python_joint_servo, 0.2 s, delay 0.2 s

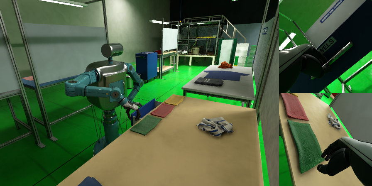R joints 102 62 -100 102 85 -45 7, 557 -264 911, 0 0 -100, 82 58 0, 23, tips 15 27 124, 21 66 125, 4 66 125. L joints 10 48 -97 100 -87 -96 128, 267 235 684, 76 3 -64, -64 -2 -77, 0, tips 16 -44 122, 21 -55 124, 4 -52 124. Torso joints 248. Base. Camera 1155 -978 1435, -57 75 -34, 81 59 -3
right.servo_j([1.783, 1.079, -1.742, 1.784, 1.483, -0.789, 0.122])
right.gripper.move(0.023)
right.move_thumb(0.015, 0.027, 0.124)
right.move_index(0.021, 0.066, 0.125)
right.move_middle(0.004, 0.066, 0.125)
left.servo_j([0.182, 0.830, -1.685, 1.742, -1.526, -1.675, 2.232])
left.gripper.move(0.000)
left.move_thumb(0.016, -0.044, 0.122)
left.move_index(0.021, -0.055, 0.124)
left.move_middle(0.004, -0.052, 0.124)
torso.move(0.248)
base.move(0.000, 0.000, 0.000)

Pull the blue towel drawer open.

right.servo_j([1.784, 1.083, -1.742, 1.790, 1.480, -0.789, 0.125])
left.servo_j([0.119, 0.826, -1.706, 1.739, -1.581, -1.737, 2.228])
left.move_thumb(0.020, -0.073, 0.106)
left.move_index(0.019, -0.033, 0.113)
left.move_middle(0.005, -0.042, 0.118)
